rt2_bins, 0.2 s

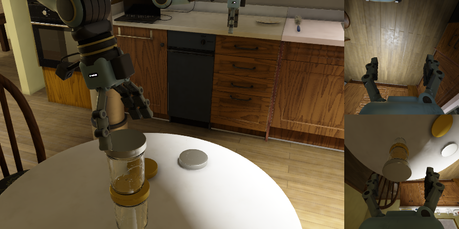R 370 -729 219, 28 -8 -96, 17 98 -3, 104. L 501 241 187, 0 0 -100, 0 100 0, 104. Camera 560 -1206 527, -19 86 -47, 98 22 1

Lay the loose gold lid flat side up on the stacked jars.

0 128 159 141 128 148 128 0 128 128 128 128 128 128 0
